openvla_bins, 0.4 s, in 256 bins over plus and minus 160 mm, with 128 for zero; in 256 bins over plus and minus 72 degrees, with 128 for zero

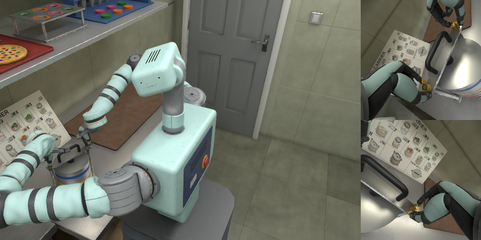R -404 100 1267, -3 82 57, -67 -44 60, 12, tips 12 22 105, 13 56 105, 5 37 62. L -514 173 1157, -9 83 55, 45 52 -72, 12, tips 13 -22 104, 12 -57 105, 6 -36 62. Base. Camera 1884, 4 -82 -57

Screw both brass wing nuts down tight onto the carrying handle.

128 128 128 125 201 179 36 128 128 128 129 128 129 128 128 128 128 128 127 125 195 187 34 128 128 129 129 129 128 128 128 128 128 128 128
